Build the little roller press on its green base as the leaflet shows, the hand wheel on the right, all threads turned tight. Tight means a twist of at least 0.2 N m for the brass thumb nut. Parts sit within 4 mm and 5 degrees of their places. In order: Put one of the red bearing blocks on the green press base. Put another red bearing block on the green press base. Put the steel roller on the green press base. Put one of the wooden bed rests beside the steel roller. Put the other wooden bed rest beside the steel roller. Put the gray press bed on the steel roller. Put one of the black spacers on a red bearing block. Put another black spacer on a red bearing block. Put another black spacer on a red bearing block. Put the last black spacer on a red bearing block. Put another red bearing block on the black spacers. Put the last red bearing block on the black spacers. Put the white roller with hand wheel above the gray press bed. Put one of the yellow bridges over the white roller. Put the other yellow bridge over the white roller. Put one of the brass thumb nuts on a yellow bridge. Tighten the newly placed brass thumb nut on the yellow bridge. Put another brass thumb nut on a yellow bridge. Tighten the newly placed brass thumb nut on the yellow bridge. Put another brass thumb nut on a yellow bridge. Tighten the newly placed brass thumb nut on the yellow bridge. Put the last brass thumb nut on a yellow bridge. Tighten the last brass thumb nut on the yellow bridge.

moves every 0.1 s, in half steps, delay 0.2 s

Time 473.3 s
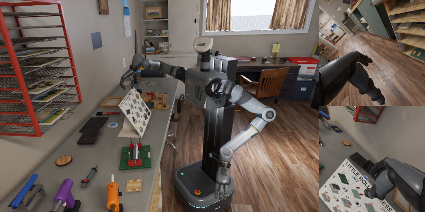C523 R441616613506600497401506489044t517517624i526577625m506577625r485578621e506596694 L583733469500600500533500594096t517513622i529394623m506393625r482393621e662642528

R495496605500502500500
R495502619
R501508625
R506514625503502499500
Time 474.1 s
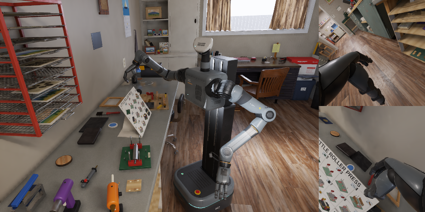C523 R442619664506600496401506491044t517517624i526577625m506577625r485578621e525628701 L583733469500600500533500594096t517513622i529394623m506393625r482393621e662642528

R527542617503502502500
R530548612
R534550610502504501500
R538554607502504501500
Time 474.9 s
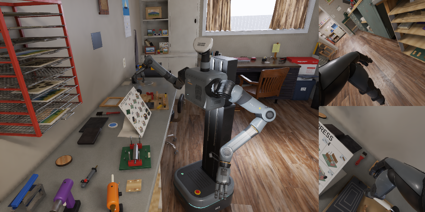C523 R456638710503600498400503494044t517517624i526577625m506577625r485578621e548645698 L583733469500600500533500594096t517513622i529394623m506393625r482393621e662642528

R549562596501504503500
R550564594502504504500
R551564592503504502500
R552564591
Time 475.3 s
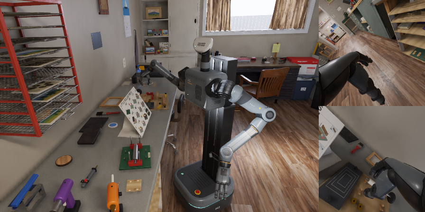C523 R468654734500600499400500497044t517517624i526577625m506577625r485578621e557649696 L583733469500600500533500594096t517513622i529394623m506393625r482393621e662642528

R554566592502502501500
R554566592502504504500
R553564586
R547558573502502501500
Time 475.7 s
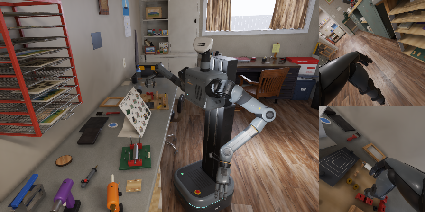C523 R479666752499600499400499498044t517517624i526577625m506577625r485578621e561649695 L583733469500600500533500594096t517513622i529394623m506393625r482393621e662642528

R540550562
R529542548
R521534534
R510518518
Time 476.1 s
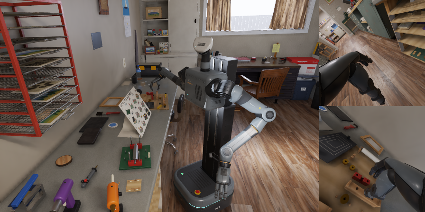C523 R489679767498600499400498500044t517517624i526577625m506577625r485578621e560646697 L583733469500600500533500594096t517513622i529394623m506393625r482393621e662642528

hold
hold
hold
hold
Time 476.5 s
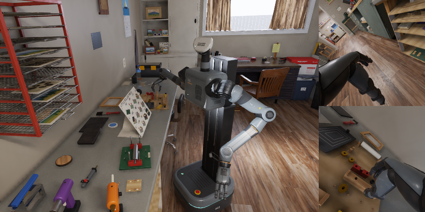C523 R491682771498600500400498500044t517517624i526577625m506577625r485578621e559646698 L583733469500600500533500594096t517513622i529394623m506393625r482393621e662642528

hold
R500502500
hold
hold
Rt500501500i500499500m500499500
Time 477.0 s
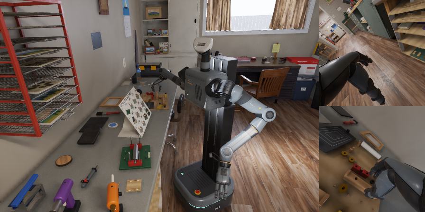C523 R491682770498600500400498500044t517517624i526577625m506577625r485578621e559646698 L583733469500600500533500594096t517513622i529394623m506393625r482393621e662642528

Rr500495500
Rt500510498i500494499m500497499
Rt500503500i500497500m500497500r500498500
Rt500506499i500496500m500498500r500498500
Rt501513497i499492498m500495499
Rt500502500i500498500m500499500
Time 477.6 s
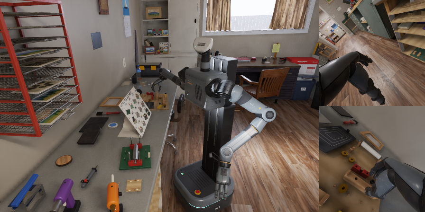C523 R490682770498600500400498500035t517522623i526573625m506574624r485574621e559646698 L583733469500600500533500594096t517513622i529394623m506393625r482393621e662642528

R500514496t500496501i500502500m500499500
R499538490502502501500
R499548490
R499542495500500500500t500498500
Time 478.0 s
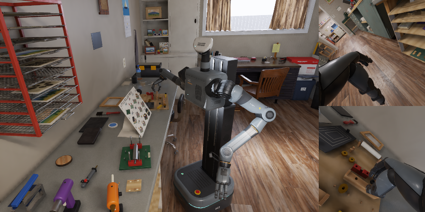C523 R491685770498600500400498500030t517525623i526571624m506572624r485572621e560648696 L583733469500600500533500594096t517513622i529394623m506393625r482393621e662642528

R498528499
R500512500
hold
hold
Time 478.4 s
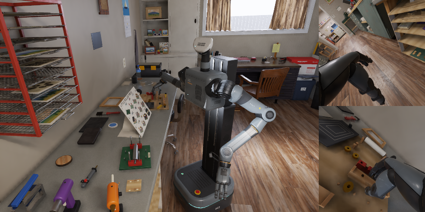C523 R490693769498600500400498500034t517522624i526572624m506572624r485572621e559649695 L583733469500600500533500594096t517513622i529394623m506393625r482393621e662642528

hold
Rt500505500i500496500m500496500r500495500
R500500500500502500500
Rt500505500i500496500m500495500r500495500
R500498500500498500500t500504500i500496500m500495500r500495500
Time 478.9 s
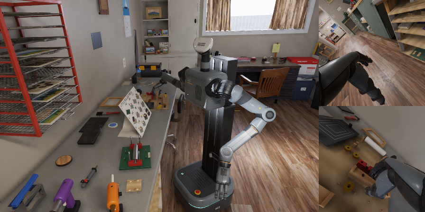C523 R490693769498600500400498501030t517524624i526570624m506570624r485570621e559650695 L583733469500600500533500594096t517513622i529394623m506393625r482393621e662642528

Rt500504500i500496500m500495500r500495500
Ri500496500m500495500r500495500
Rt500504500i500496500m500495500r500495500
Rt500499500i500496500m500495500r500499500
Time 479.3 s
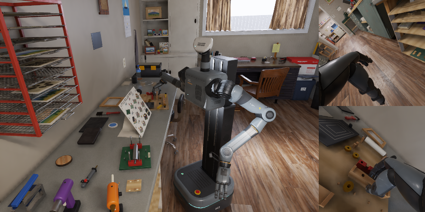C523 R490692769498600500400498500019t517529624i525565624m506564624r486563621e559649695 L583733469500600500533500594096t517513622i529394623m506393625r482393621e662642528

Ri500496500m500501500
Rt500503499i500501500m500499499r500499500
Rt501516496i500496498m500497498r500498499
Rt502527491i499489496m500492497r500496499
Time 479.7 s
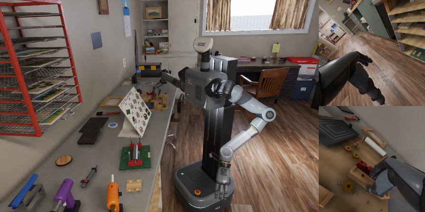C523 R490692769497600500400497500018t517527624i525562625m506562625r486562621e559649695 L583733469500600500533500594096t517513622i529394623m506393625r482393621e662642528

Rt504533487i499483494m500490496r500495498
Rt503531487m500489496
R500490500i499483493
R500480500
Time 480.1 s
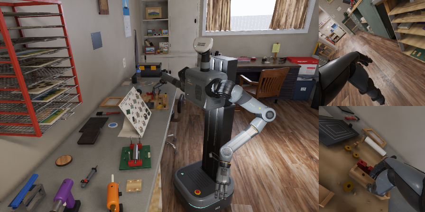C523 R490692769498600500400498500014t517532623i525562624m506562624r486561621e559649695 L583733469500600500533500594096t517513622i529394623m506393625r482393621e662642528

R500472500
R500468500
R500460500
R498458499
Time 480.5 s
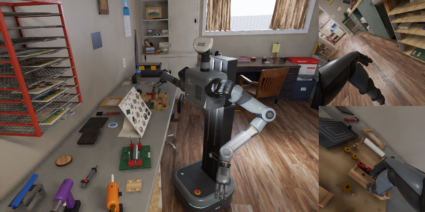C523 R490688769498600500400498500014t517532623i525562624m506562625r486561621e560648696 L583733469500600500533500594096t517513622i529394623m506393625r482393621e662642528

R498472499
R500490500
hold
hold
